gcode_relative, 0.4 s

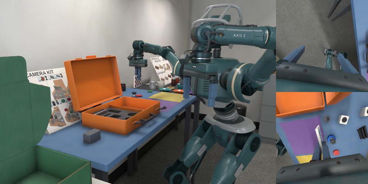R 265 -439 174, 0 -1 -100, 61 -79 1, 6. L 461 352 229, 0 0 -100, 0 -100 0, 110. Base. Camera 1002 941 417, -46 -86 -21, -88 47 1

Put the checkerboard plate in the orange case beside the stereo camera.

T1 G91 G1 X35.8 Y51.2 Z1.0 A0.2 B-0.1 C-1.4 S4.7
